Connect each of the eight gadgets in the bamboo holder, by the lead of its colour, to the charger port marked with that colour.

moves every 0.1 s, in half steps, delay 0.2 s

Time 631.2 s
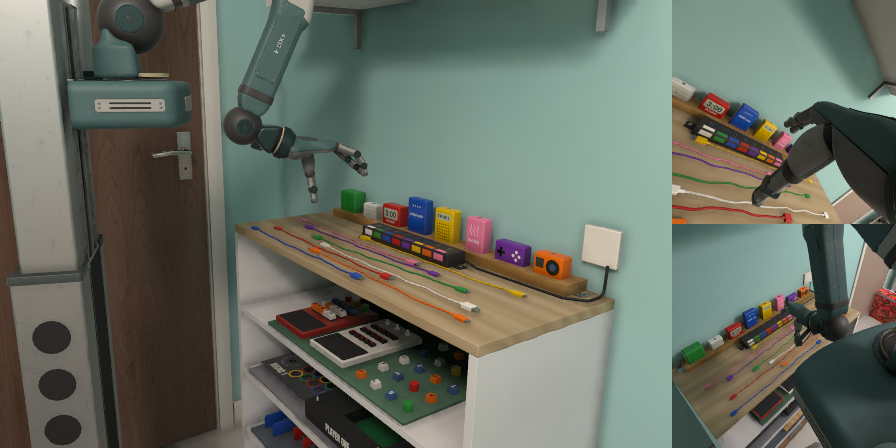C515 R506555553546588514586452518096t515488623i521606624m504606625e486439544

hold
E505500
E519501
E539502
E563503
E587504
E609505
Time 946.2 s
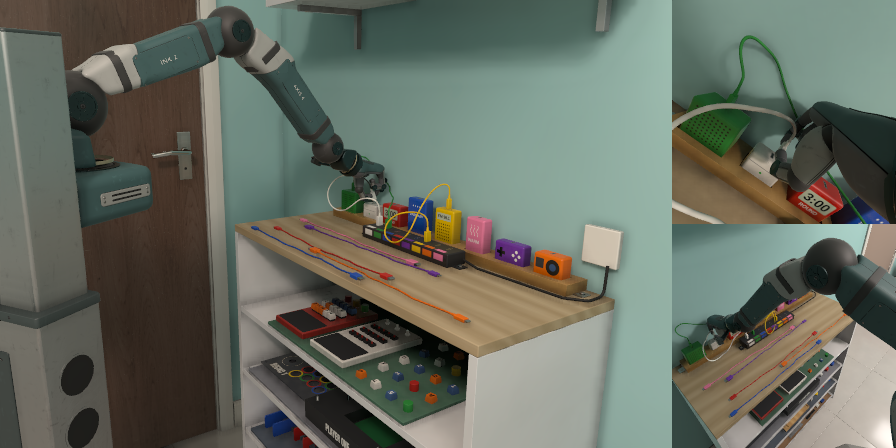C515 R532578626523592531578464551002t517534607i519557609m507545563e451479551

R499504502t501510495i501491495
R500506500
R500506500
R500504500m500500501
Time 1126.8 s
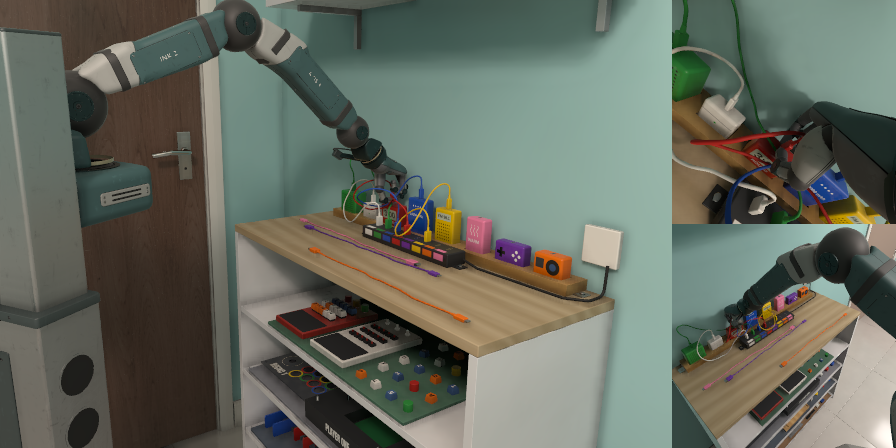C515 R543577605513599507582485556001t517536607i519557609m507546562e456476543

Rt503522486i504479485
R500498500t503521487
R500492500
R495486503500498500500t503519489i504481488
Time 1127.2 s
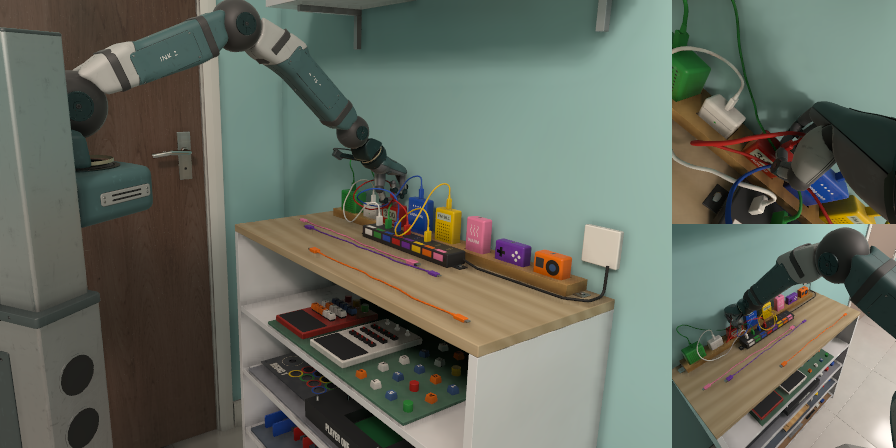C515 R543577605513599507582485556000t517536606i519557609m507545563e456476543

R490480507t502515492i503485491m500501499
R482476512499496502500t502511495i502488494m500501498
R475474516499496502500t502508496i502490495
R466474518499494502500i502491495m500499500
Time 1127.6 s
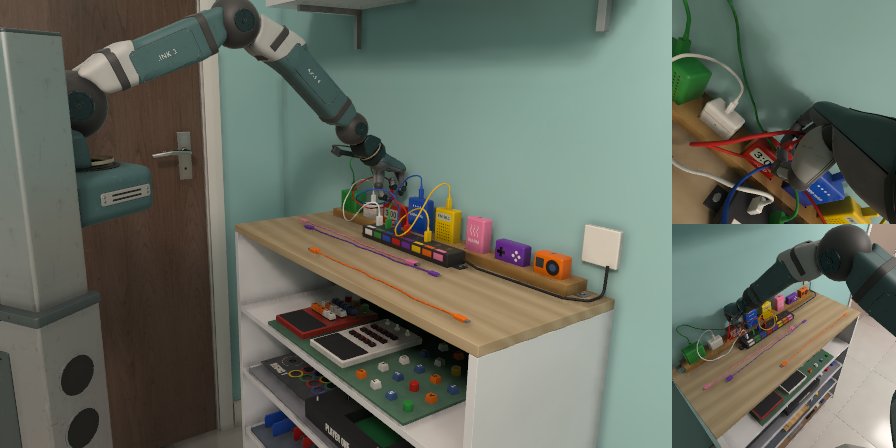C515 R542574606513599507581485557000t517536607i518557609m507545562e454473543

R456472517499494502500
R442476515499494502500
R430480512499492504500m500500501
R425484500499494504500t501508496
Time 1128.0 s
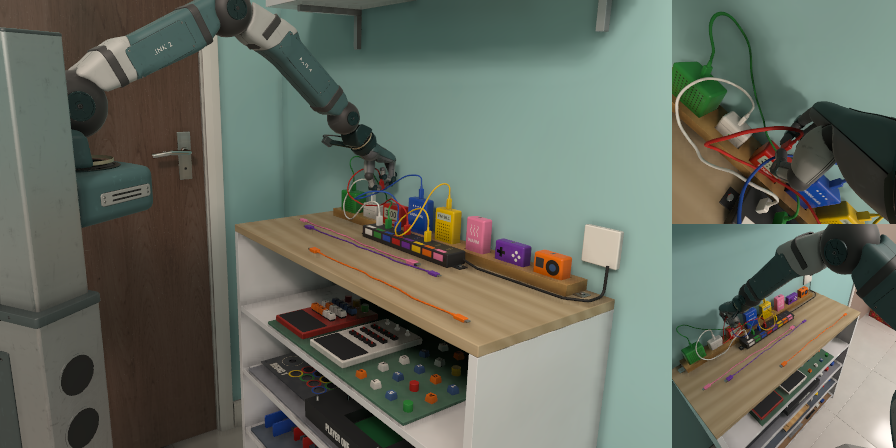C515 R533569609512599507579487560001t518535607i519557609m507545562e449466544

R423486487499494504500t501509496i501490495
R426490467
R433494450499500504500t501511495i502489494
R438496441499502504500t502512494i503488493
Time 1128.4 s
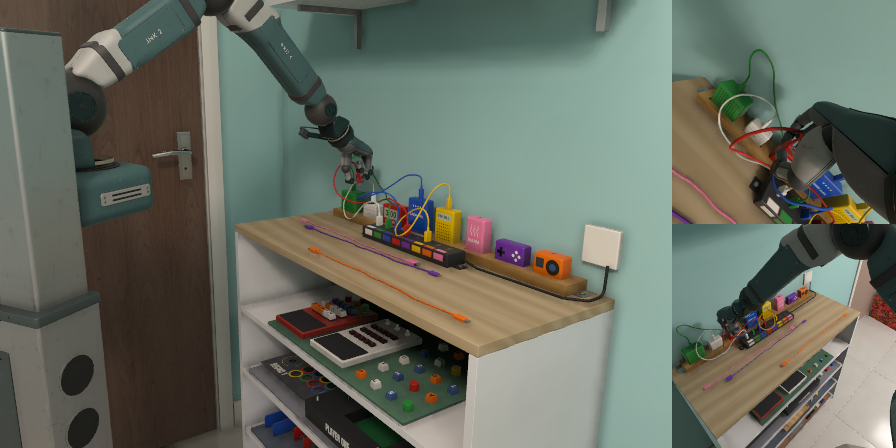C515 R517565608510599507576488563001t517535607i518557609m507545562e441456541

R441498436499504504500t502514493i503486492
R442500432499504504500t502515492i501485490
R445500435497504503500t503516491i498485490
R466500459
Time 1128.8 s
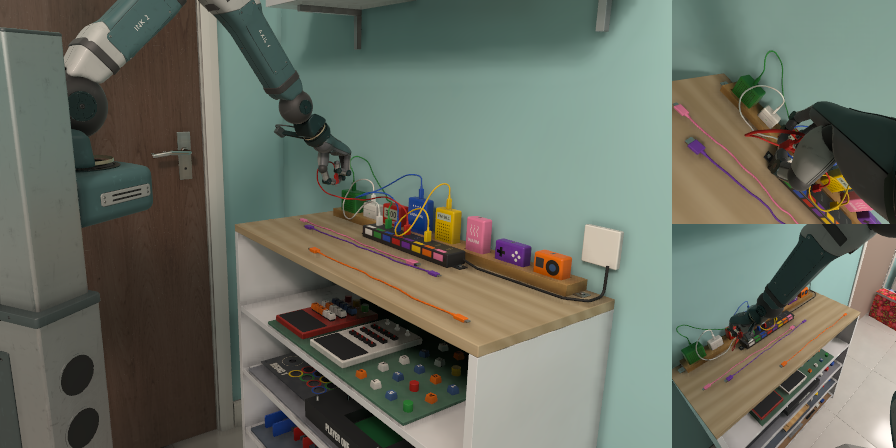C515 R504564595508599506578490562000t516535607i522556609m507545562e434447534

hold
Rt504514492i503486491
R502500501t503510495i502490494
Rt503508496i502492495
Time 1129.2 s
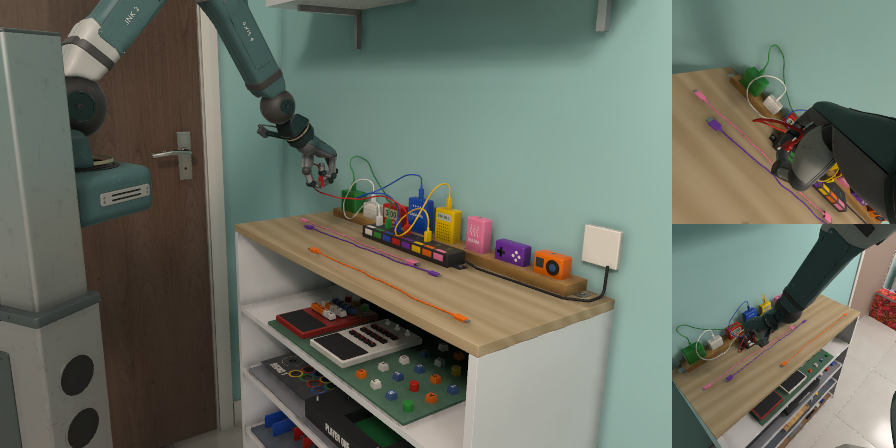C515 R498564588507600505579491561000t516535607i518556609m507545562e432444532

hold
hold
Rt501509496
hold
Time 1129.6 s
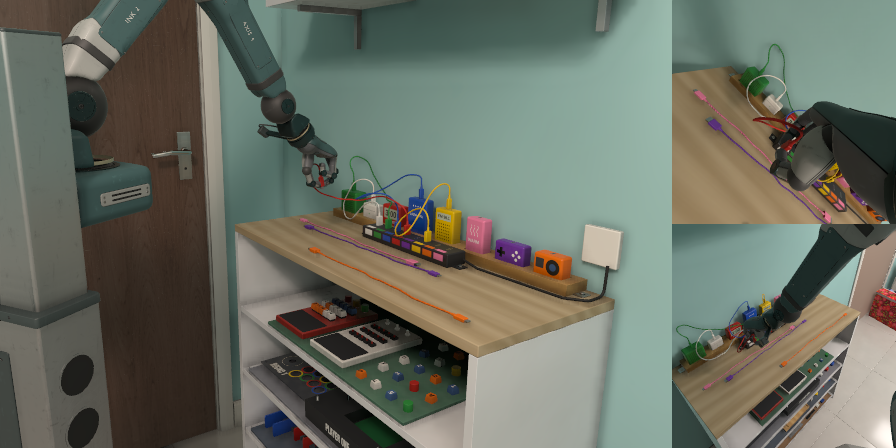C515 R498564588507600505579491561001t518535607i519557609m507545562e432444532

R506506479500504500500
R519514441498510499500
R528520414496512499500
R531522405495514496500
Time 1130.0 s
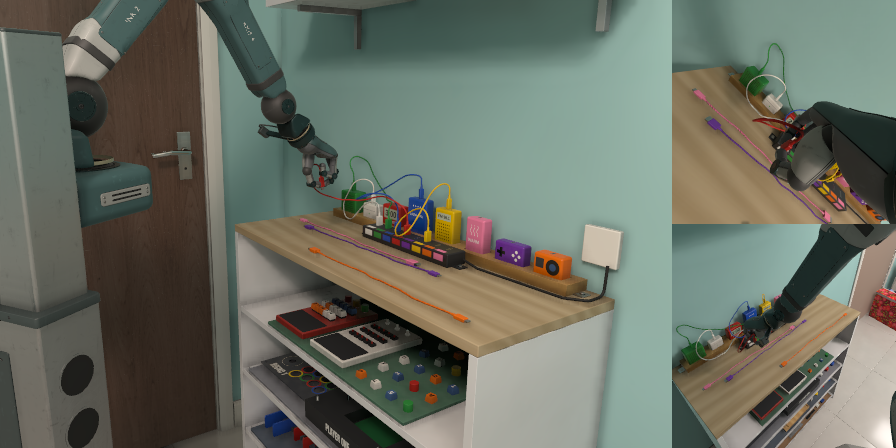C515 R499565584507600505580491559001t518535607i519557609m507545562e433444530

R533522403494514498500t501510495i501490494
R538520407494516498500t502512494i502489493
R544518409494516498500t502513494i502487493
R549516412494516498500t502514493i501486492
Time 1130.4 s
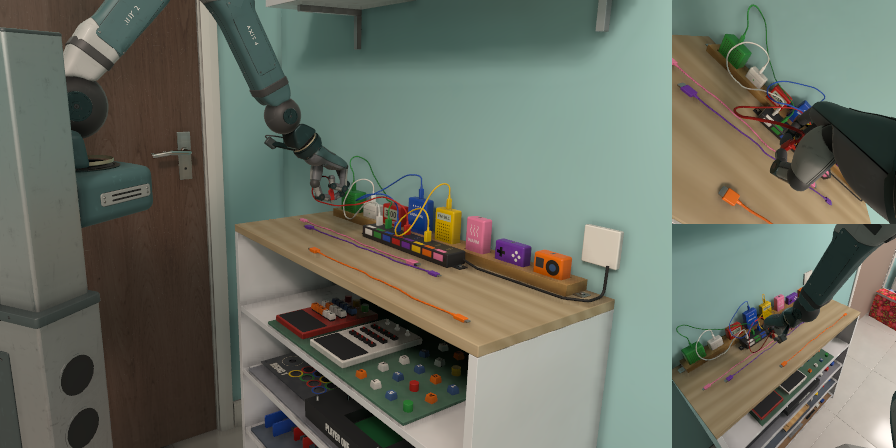C515 R505570565509600500586492551001t517535607i519557609m507545562e438445524

R552514417494514498500t503515492i499485491
R554512419494514498500t504516491i502484490
R556512420494514498500
R556512420494514498500t503516491i503485490
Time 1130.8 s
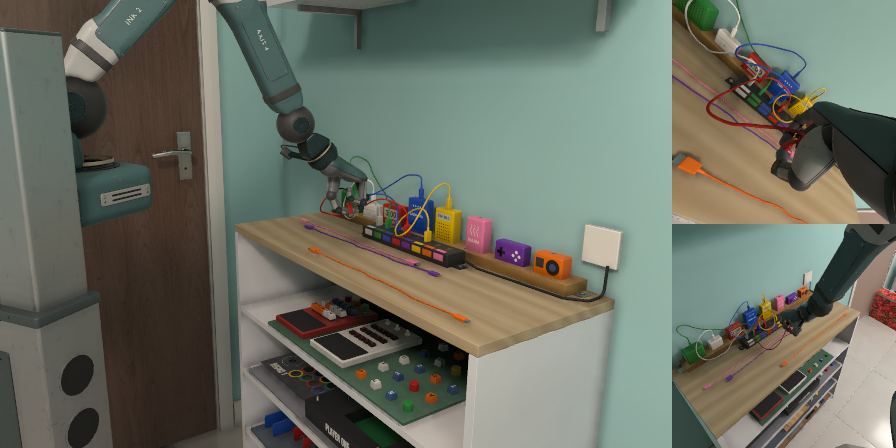C515 R516573547509599496591493541000t517535607i519556609m507545562e444448518

R556512420494512498500
R556510420494512498500
R556510420496512499500
R555510422496512501500
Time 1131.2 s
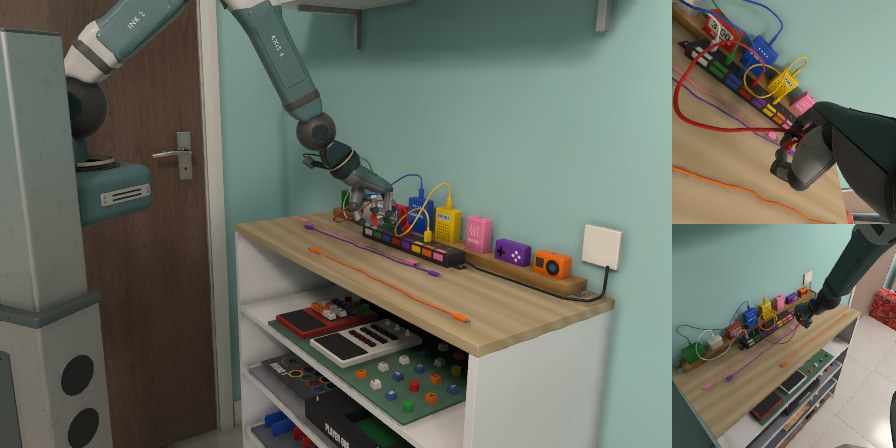C515 R528576531509599491594494533000t517535607i519556609m507545562e450452512

R542510439496508501500
R521504469
Rt503515492i502486492
R499498498t502510495i501490495
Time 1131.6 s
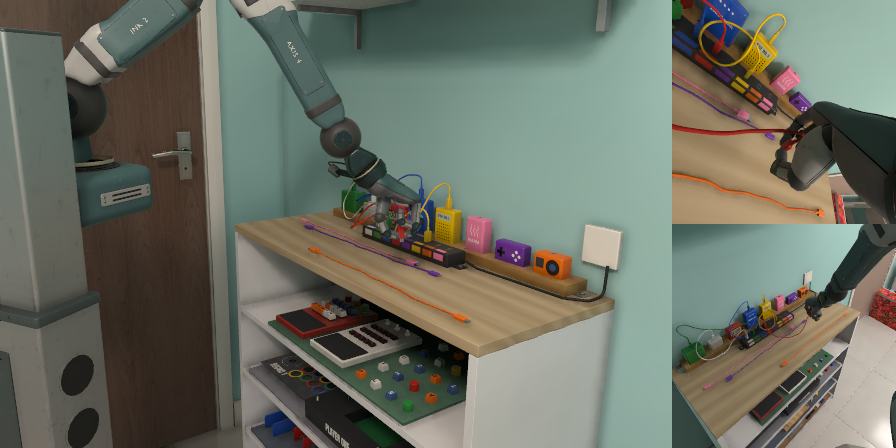C515 R538578517508599488596495526000t517535607i519556609m507545562e455456507

Rt502508496i501492496
hold
R500500500
hold
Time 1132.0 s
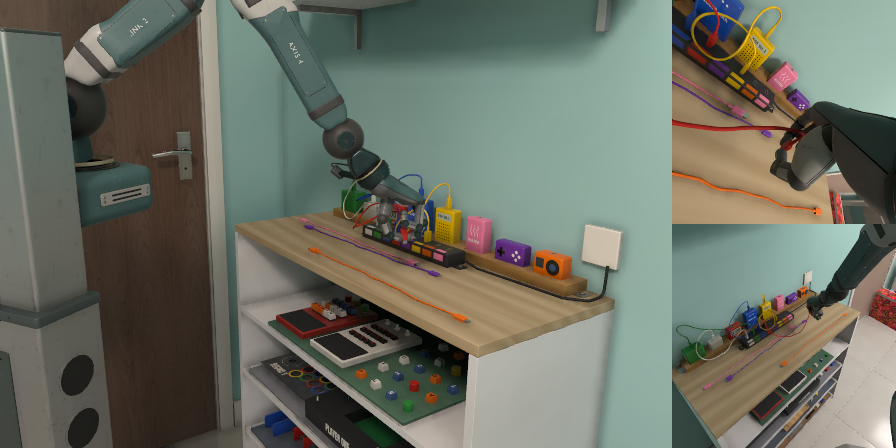C515 R538578516508599488596495526001t518535607i519557609m507545562e455456507

hold
R520512474498502499500t501507497i501493496
R542526447496506501500t501506497i501494497
R551532435496506501500t501505498m500500501
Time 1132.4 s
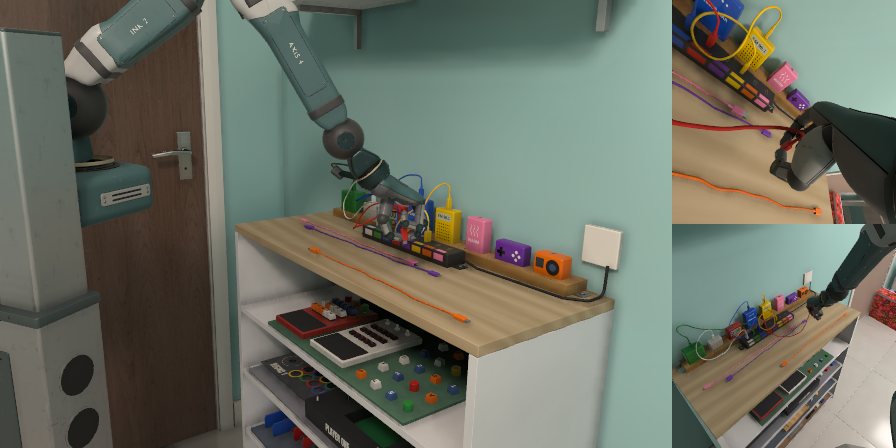C515 R539579514508599487597495525001t518535607i519557609m507545562e456457506

R549530437496506501500i500495497m500500502
R546528438494504500500m500499503
R543528441496504501500
R542526447496504501500
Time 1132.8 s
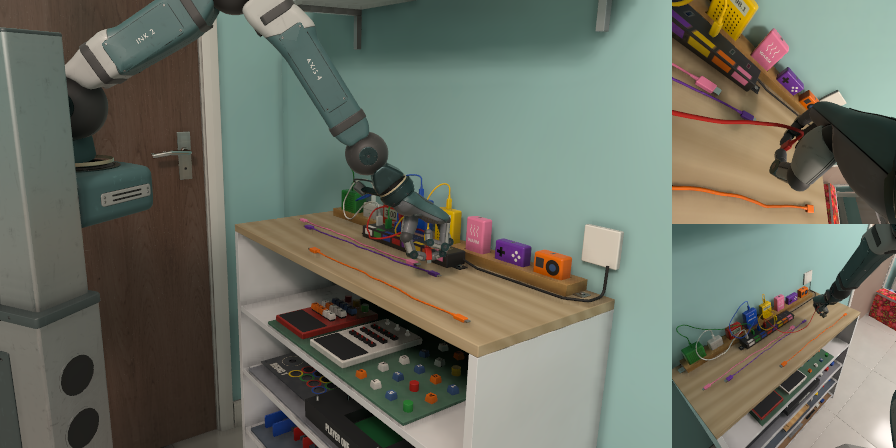C515 R550585501507598483598497521002t518534607i518557609m507545564e463466500

R537522456496502501500
R534518466m500500501
R531516469498502499500t500505498i501495498
R529516471498502499500m500500502
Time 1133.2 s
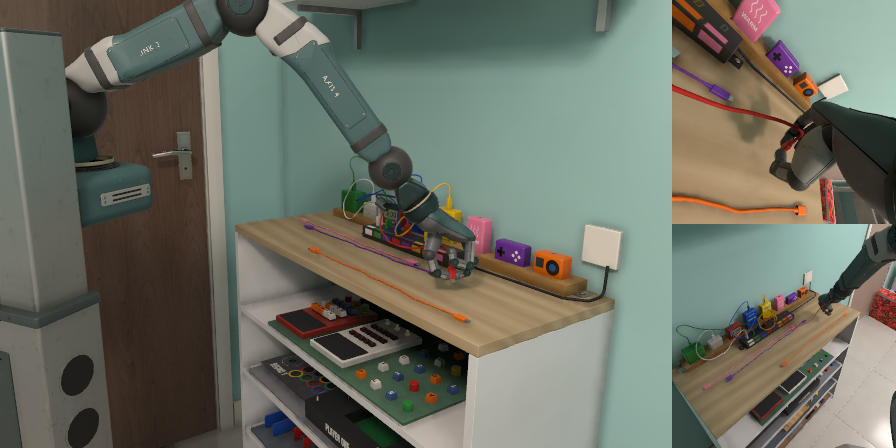C515 R558590491505598480598499520001t518534607i518557609m507544565e468474496

R530516473498500499500
R530516475498500501500
R527516476498500501500
R517510484498500499500
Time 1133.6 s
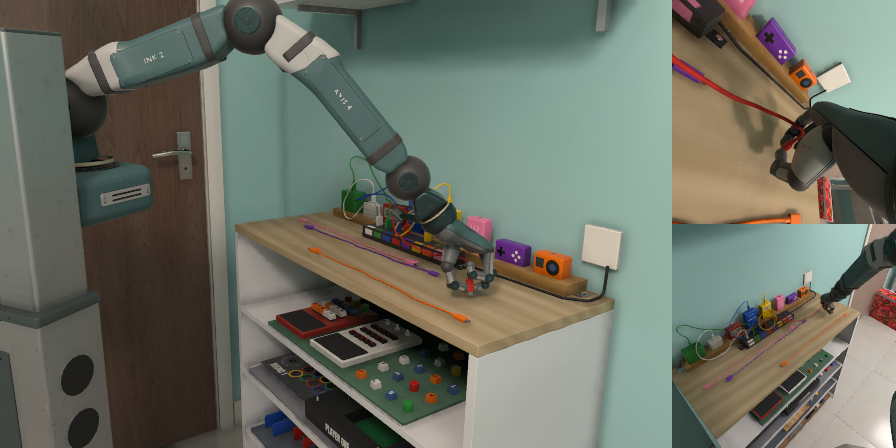C515 R565594486504598479598500519001t518534607i518557610m507544567e471482494

hold
hold
hold
hold
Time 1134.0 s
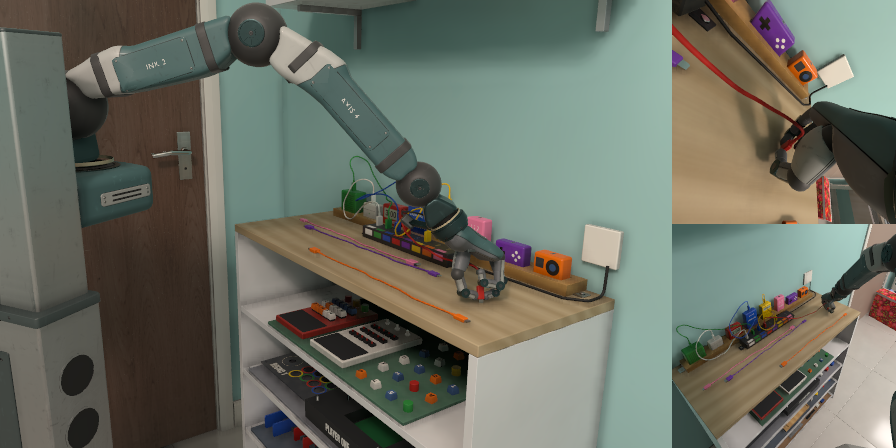C515 R567595484504597478598500519001t518534607i518557610m507544567e472484493

R500502500
R498504501
R498504501
R499504502
R499504502
hold
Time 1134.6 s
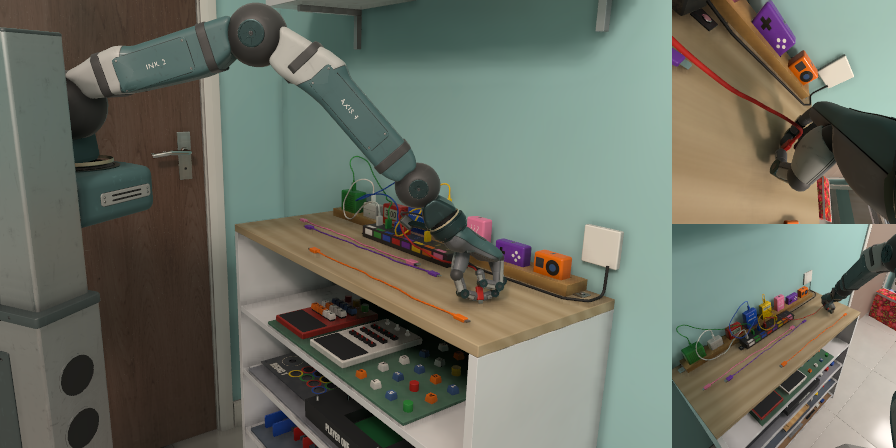C515 R567596484504597478598500519001t518534607i518557610m507544567e472485493

hold
hold
Rt500503499i500496498
Rt500501500i500499500
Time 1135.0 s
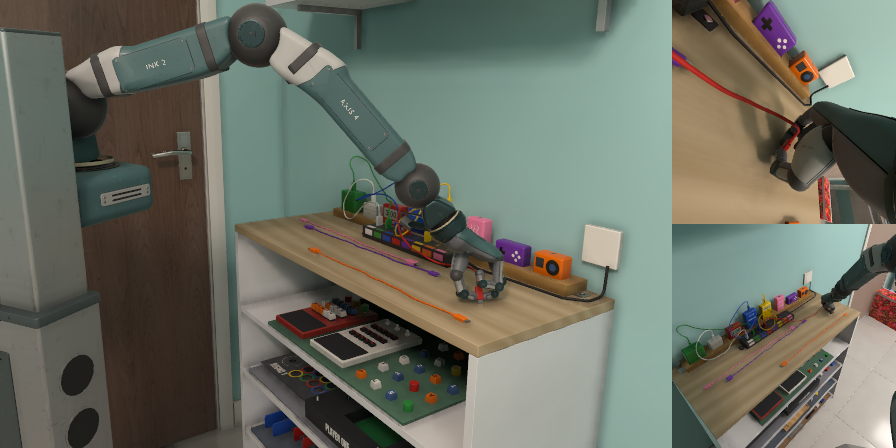C515 R567596484504597478598500519001t518534607i518557609m507544567e472485493

Rt500499500i500501500
Rt500496501i500504500
Rt500494501i499507500
Rt500493499i499508498m500500503
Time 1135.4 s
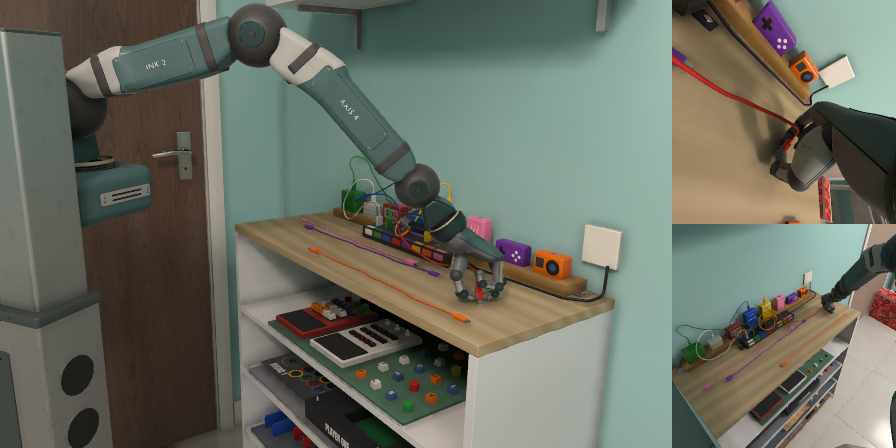C515 R567596484504597478598500519003t517533607i518558610m507544567e472485493

Rt500498499i499504499m500500505
Rt500501499i500501499m500500505
Rm500500504
hold
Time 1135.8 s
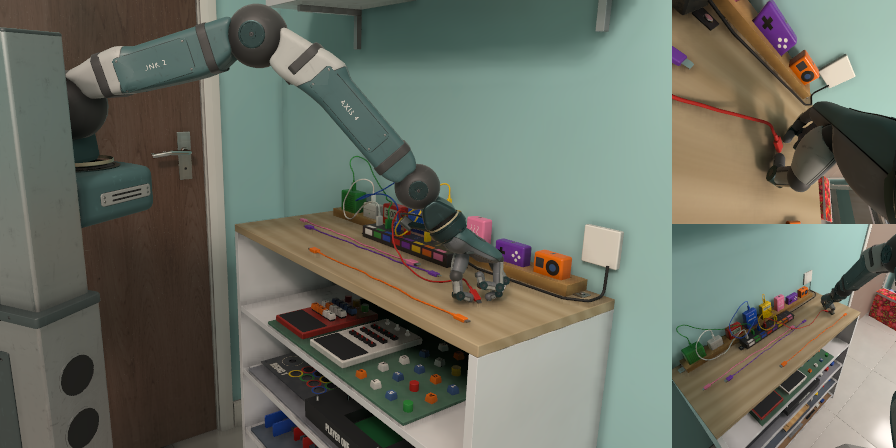C515 R567596484504597478598500519012t517527607i517565608m507544571e472485493

hold
R500490500
R500480500
R498472501
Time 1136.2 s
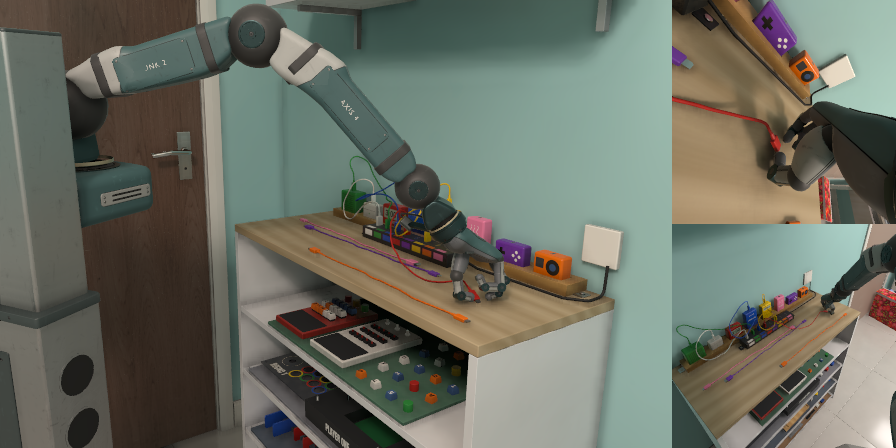C515 R567596484504597478598500519010t517529607i517565608m507544574e472484493

R497470503
R498458506
R497454510500498500500
R498468508
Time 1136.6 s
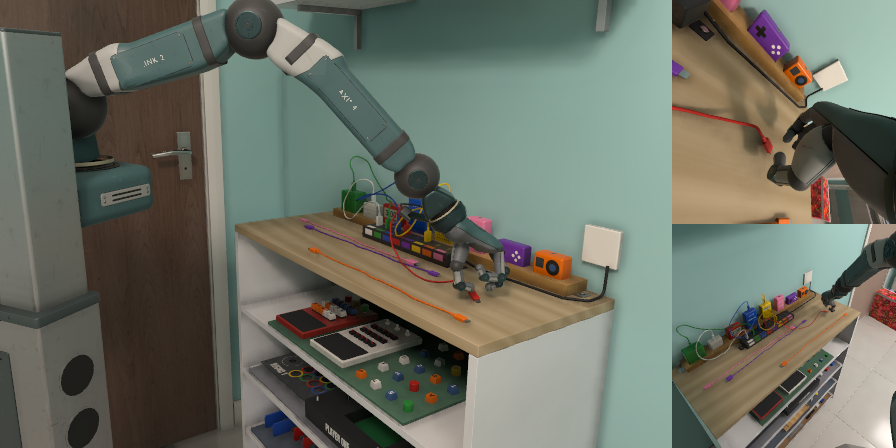C515 R566590484504597478598500519010t517529607i517565608m507544574e470479493

hold
R500500500
hold
hold
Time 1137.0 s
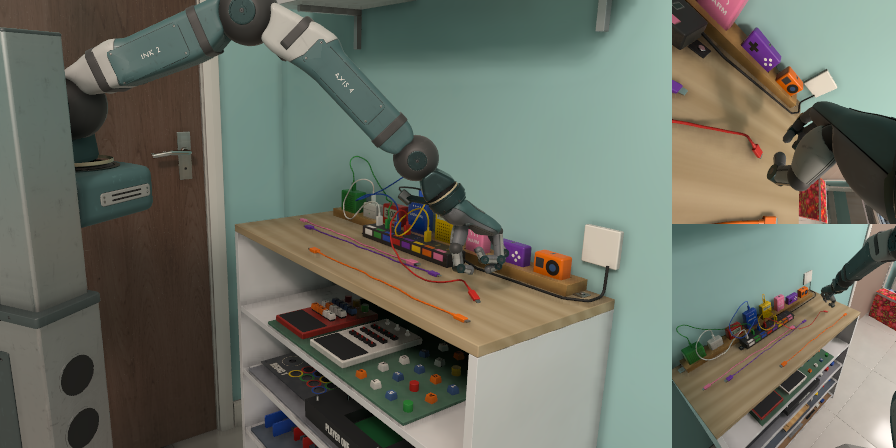C515 R566584486505597478598500520010t517529607i517565608m507544574e468476494

R496524507500498500500
R492548514498496499500
R494546513498496499500
R496530507
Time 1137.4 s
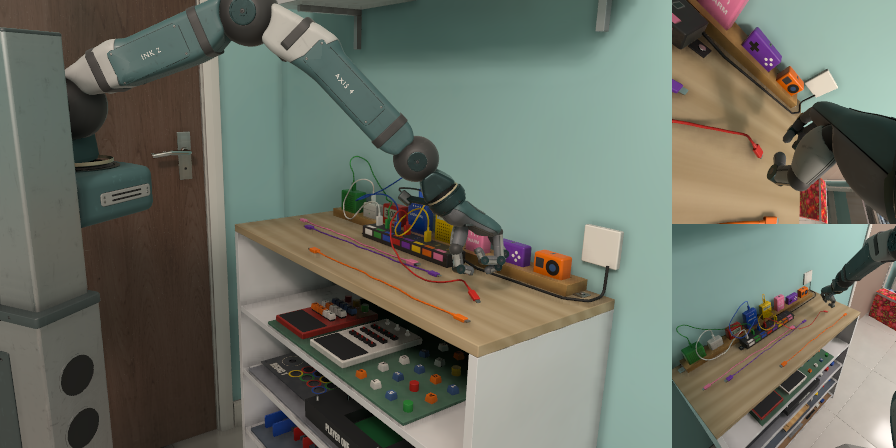C515 R565588487505597478598500521010t517529607i517565608m507544574e470479494

R499520502
R500516500
R500510500
hold
